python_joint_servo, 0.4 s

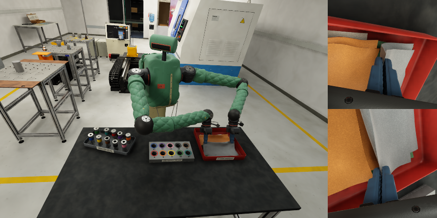R joints 83 11 -98 111 56 -96 27, 639 169 903, 43 -11 -90, 87 -23 44, 2. L joints 71 73 -84 123 61 -62 -49, 693 373 903, 43 -11 -90, 87 -23 44, 2. Torso joints 673. Base. Camera 1300 -472 1747, -77 32 -56, 34 94 7
right.servo_j([1.454, 0.184, -1.710, 1.941, 0.985, -1.669, 0.464])
right.gripper.move(0.002)
left.servo_j([1.241, 1.280, -1.463, 2.154, 1.071, -1.085, -0.854])
left.gripper.move(0.002)
torso.move(0.673)
base.move(0.000, 0.000, 0.000)

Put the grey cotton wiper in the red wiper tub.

right.servo_j([1.449, 0.168, -1.733, 1.960, 0.945, -1.691, 0.501])
right.gripper.move(0.000)
left.servo_j([1.214, 1.310, -1.467, 2.184, 1.016, -1.035, -0.826])
left.gripper.move(0.001)
